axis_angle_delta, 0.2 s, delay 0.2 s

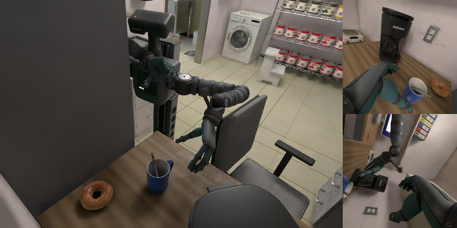R 333 205 293, 93 33 -15, -27 92 30, 79, tips 15 0 124, 22 94 125, 4 94 125, -13 94 122, -28 95 107. L 442 384 140, 58 -52 -63, -66 -75 1, 96, tips 15 12 123, 21 -105 124, 4 -106 125, -13 -107 122, -28 -102 103. Camera 868 534 640, -71 -36 -61, -49 87 7

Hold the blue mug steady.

right position: 0.1 0.0 0.0; gripper: 7.9; thumb: 0.0 0.1 0.0; index: 0.0 0.0 0.0; middle: 0.0 0.0 0.0; ring: 0.0 -0.1 0.0; little: 0.0 0.0 0.0
left position: -0.1 0.3 0.3; gripper: 9.6; thumb: 0.0 0.0 0.0; index: 0.0 0.0 0.0; middle: 0.0 -0.1 0.0; ring: 0.0 0.0 0.0; little: 0.0 -0.2 -0.1
